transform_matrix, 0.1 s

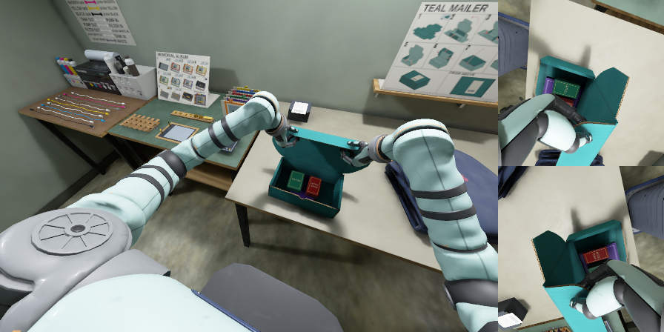R 583 -75 1036, 86 45 -25, -32 9 -94, 0, tips 12 34 103, 18 43 105, 1 45 105. L 581 94 1036, 86 -45 -24, 31 9 94, 0, tips 11 -34 103, 18 -42 104, 1 -45 105. Base. Head 25 45. Camera 114 35 1399, 57 30 -76, 42 -91 -4
right matrix: 0.404 -0.317 0.858 0.583 -0.888 0.088 0.451 -0.075 -0.219 -0.944 -0.246 1.036; gripper: 0.000; thumb: 0.012 0.034 0.103; index: 0.018 0.043 0.105; middle: 0.001 0.045 0.105
left matrix: 0.404 0.315 0.859 0.581 0.888 0.089 -0.451 0.094 -0.218 0.945 -0.244 1.036; gripper: 0.000; thumb: 0.011 -0.034 0.103; index: 0.018 -0.042 0.104; middle: 0.001 -0.045 0.105
base: 0.000 0.000 0.000
head: 0.434 0.784

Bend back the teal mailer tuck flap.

right matrix: 0.362 -0.468 0.806 0.577 -0.888 0.089 0.451 -0.074 -0.283 -0.879 -0.383 1.045; thumb: 0.018 0.059 0.090; index: 0.016 0.027 0.096; middle: 0.005 0.033 0.097
left matrix: 0.363 0.466 0.807 0.574 0.888 0.088 -0.451 0.093 -0.281 0.880 -0.382 1.044; thumb: 0.018 -0.059 0.091; index: 0.016 -0.028 0.096; middle: 0.004 -0.034 0.099
